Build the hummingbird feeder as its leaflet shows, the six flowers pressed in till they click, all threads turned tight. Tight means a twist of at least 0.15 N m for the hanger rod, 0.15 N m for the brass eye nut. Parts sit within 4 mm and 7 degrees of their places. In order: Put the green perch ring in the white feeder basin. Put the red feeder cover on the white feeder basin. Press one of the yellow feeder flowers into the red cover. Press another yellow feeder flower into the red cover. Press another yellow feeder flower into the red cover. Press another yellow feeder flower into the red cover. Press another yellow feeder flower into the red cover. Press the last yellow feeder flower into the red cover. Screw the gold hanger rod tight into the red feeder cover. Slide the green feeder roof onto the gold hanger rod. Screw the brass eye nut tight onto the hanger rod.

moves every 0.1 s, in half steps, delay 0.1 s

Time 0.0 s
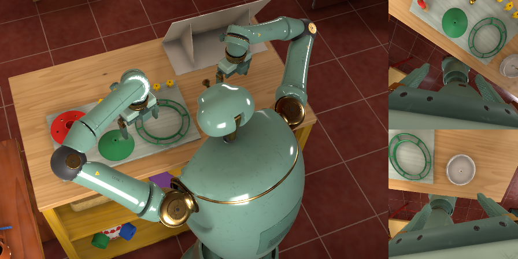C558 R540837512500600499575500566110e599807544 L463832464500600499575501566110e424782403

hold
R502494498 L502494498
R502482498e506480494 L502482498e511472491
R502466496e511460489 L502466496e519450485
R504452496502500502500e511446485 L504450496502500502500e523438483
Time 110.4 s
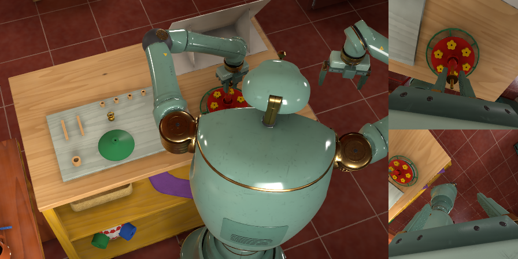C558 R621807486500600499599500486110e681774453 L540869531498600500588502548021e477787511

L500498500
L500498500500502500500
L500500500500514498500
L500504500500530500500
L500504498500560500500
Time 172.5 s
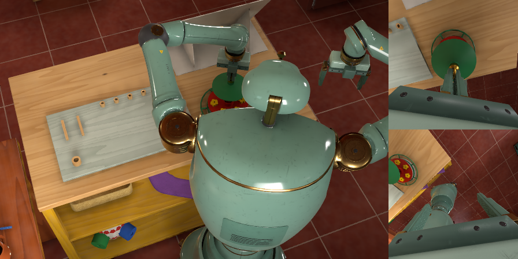C558 R621807486500600499599500486110e681774453 L540854531498600501596502471005e474781509

L500506498500540500500
L500506498500540500500
L500506498500538500500
L502506498500550500500
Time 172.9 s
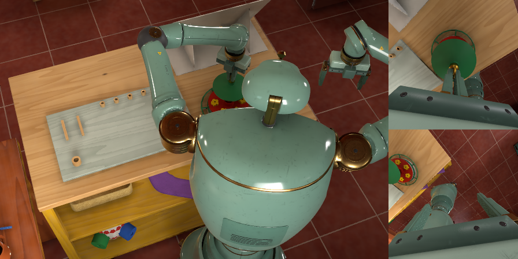C558 R621807486500600499599500486110e681774453 L540854531499600501583501445005e473783509

L502506498500578502500
L502506498500590502500
L500506498500574500500
L500506498500552502500
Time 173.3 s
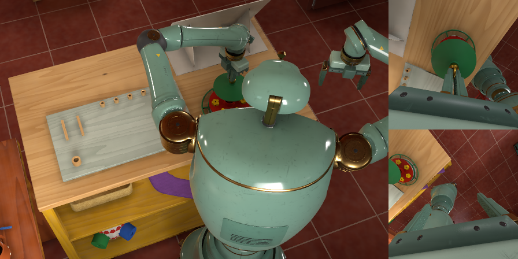C558 R621807486500600499599500486110e681774453 L540854531499600500545501411005e473788510

L500504496500540502500
L500506496500538500500
L498504498500538502500
L500504498500550502500
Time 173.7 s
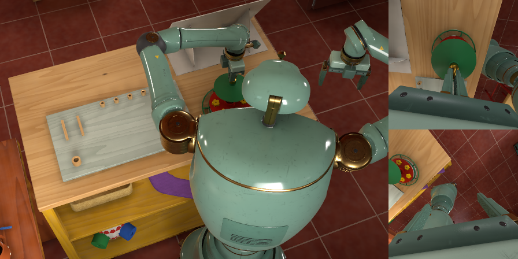C558 R621807486500600499599500486110e681774453 L540854531499600500517500401005e472790510

L500504496500578502500
L500504496500604502500
L498504498500614502500
L498504498500614502500
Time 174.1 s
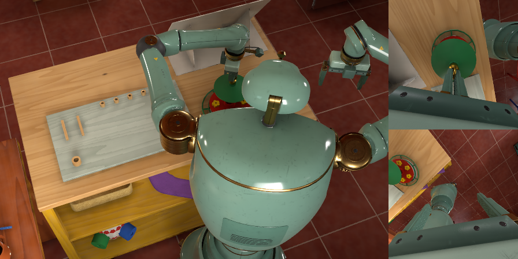C558 R621807486500600499599500486110e681774453 L540854531499600500458499409005e472795510

L498504498500614502500
L498504498500616502500
L498504498502616502500e502542498
L498504498502614500500
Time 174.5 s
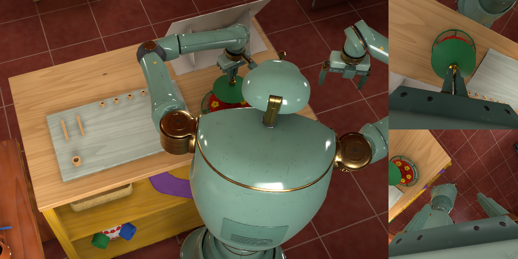C558 R621807486500600499599500486110e681774453 L540854531498600499405498469005e472802510

L498504500500614500500
L498504500500614502500
L500504500500614500500
L498504500500614500500
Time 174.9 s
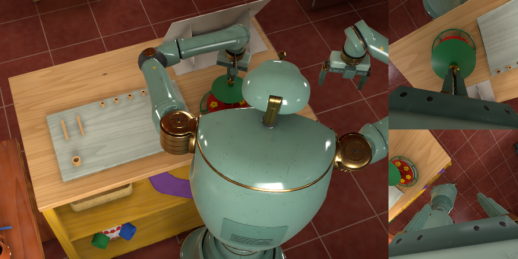C558 R621807486500600500599500486110e681774453 L540854531498600500412499548005e473809509

L498502502500614502500
L498502502500614502500e510540493
L498502500500616500500
L498502498500616500500
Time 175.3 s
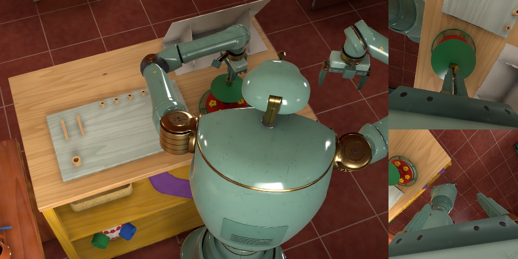C558 R621807486500600499599500486110e681774453 L540854531498600500476500597005e475816508

L500502500500614502500
L500502502500596502500
L500502500500554500500
L500502500502518500500
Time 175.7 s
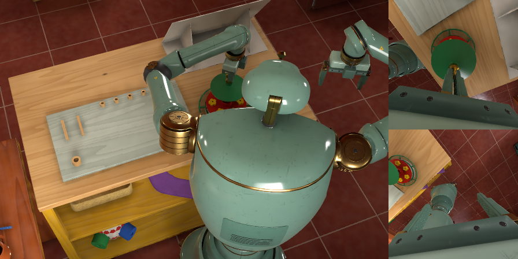C558 R621807486500600499599500486110e681774453 L540854531498600500547501588005e476821506

L500502500
hold
L500500500500500500500
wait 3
L500500500500500500535
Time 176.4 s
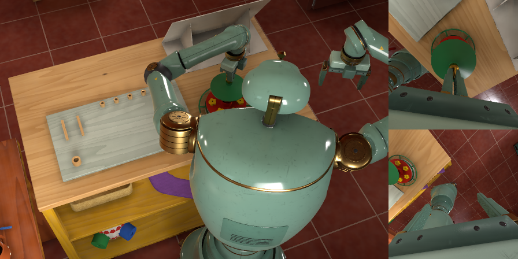C558 R621807486500600499599500486110e681774453 L540854531498600500550501587005e476821506

hold
hold
hold
L500498498500496500500
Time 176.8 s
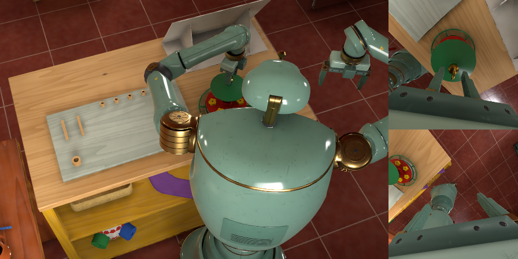C558 R621807486500600499599500486110e681774453 L540855531498600500550501587040e477821506

L500496498502482500500
L500494500502462500500
L500496500500428500500
L500498498500402500500
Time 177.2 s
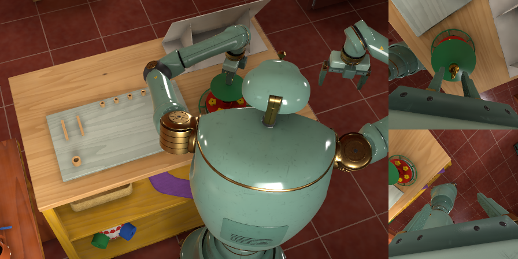C558 R621807486500600499599500486110e681774453 L540854531498600500523500597040e476818507

L500498498500388498500
L500498498500386498500
L500498498500386498500e494468506
L500500500500386500500
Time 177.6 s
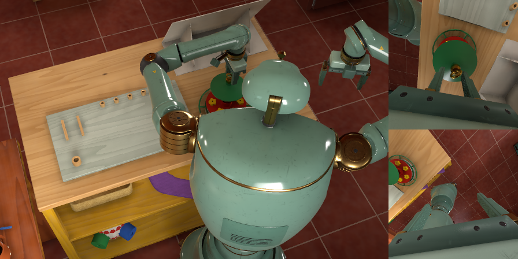C558 R621807486500600499599500486110e681774453 L540854531498600500445499584040e473811509

L500500500500386500500
L500500498500386500500
L500498496500386498500
L500498498500386498500
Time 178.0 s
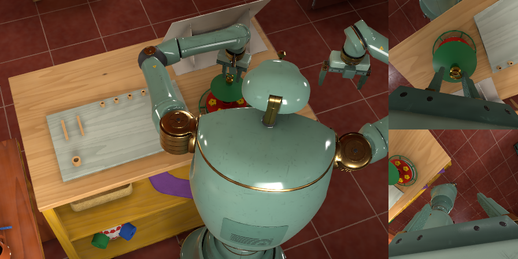C558 R621807486500600499599500486110e681774453 L540854531498600500401498516040e472803509

L500498498500386500500
L500498500500386500500
L500500498500386500500
L500500498500386500500
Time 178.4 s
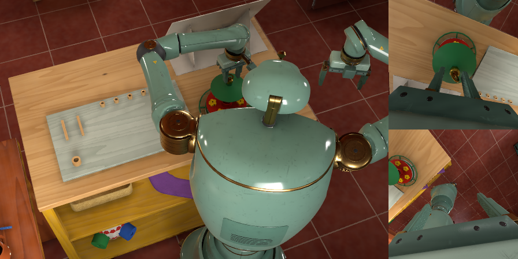C558 R621807486500600499599500486110e681774453 L540854531498600500421499438040e472796510

L500498498500386500500
L500498500500386500500
L500500500500386500500
L500500498500386500500
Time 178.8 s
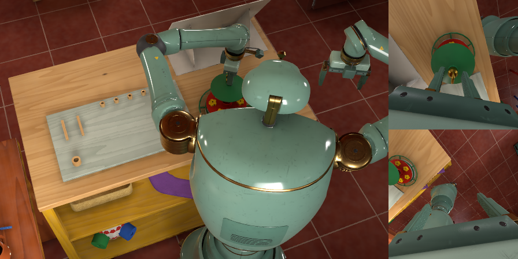C558 R621807486500600499599500486110e681774453 L540854531498600500492500400040e472790510

L500498498500386500500
L500498498500386500500
L500498498500386500500
L500500498500386500500
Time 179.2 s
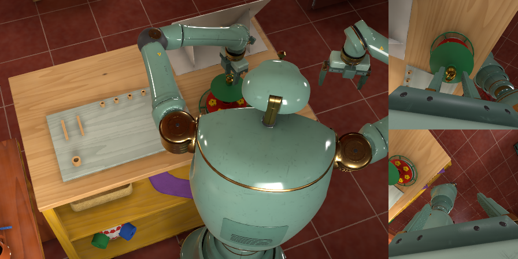C558 R621807486500600499599500486110e681774453 L540854531498600500568501427040e474782509

L500500500500386500500
L500500500500386500500
L500498498500386500500
L500498496502386500500
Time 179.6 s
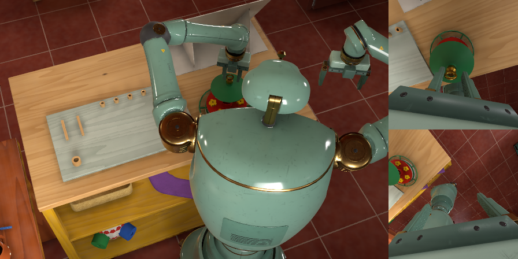C558 R621807486500600499599500486110e681774453 L540854531498600500600502501040e477775508

L500498496502386500500
L500500498500396500500
L500500500500436500500
hold
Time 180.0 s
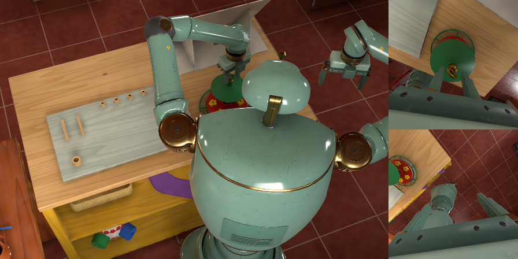C558 R621807486500600499599500486110e681774453 L540854531498600500577502564040e480769507

hold
L500498498500500498460
hold
hold
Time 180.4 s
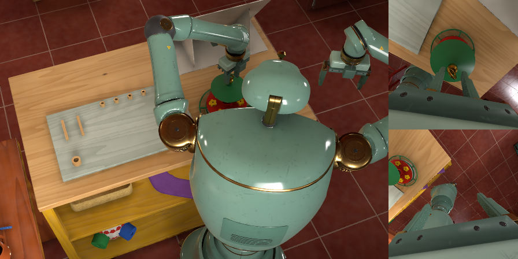C558 R621807486500600499599500486110e681774453 L540854531498600500576501565007e480769507

hold
L498500500
hold
hold
L498512500500516502500
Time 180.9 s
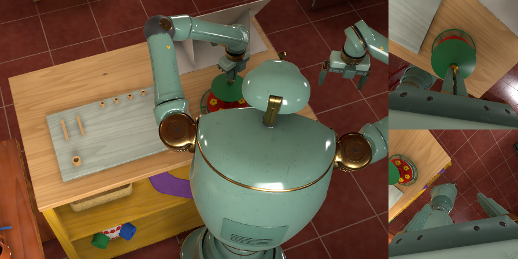C558 R621807486500600499599500486110e681774453 L541854531499600500576501565005e479769507

L498522500500536502500
L498524500500570500500
L498524502500598500500
L498524502500612502500
